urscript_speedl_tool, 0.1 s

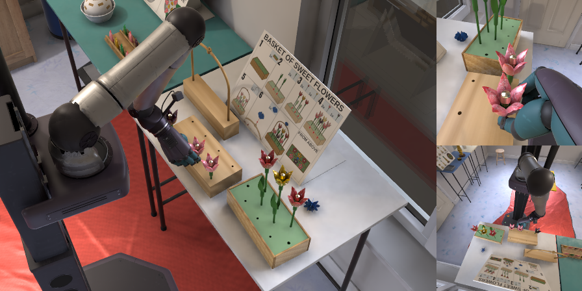R -69 1386 1067, 47 86 22, 42 0 -91, 2, tips 15 33 125, 16 57 126, 6 44 71, -10 40 63, -21 39 57. Base. Camera 2284, 0 78 62, 100 0 0

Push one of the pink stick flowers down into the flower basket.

speedl(in_tool([0.043, -0.001, -0.072, 0.00, 0.00, 0.00]), a=5)
rq_move(255)
set_thumb([0.000, 0.000, 0.000])
set_index([0.000, 0.000, 0.000])
set_middle([0.000, 0.000, 0.000])
set_ring([0.000, 0.000, 0.000])
set_little([0.000, 0.000, 0.000])
set_base([0.000, 0.000, 0.00])
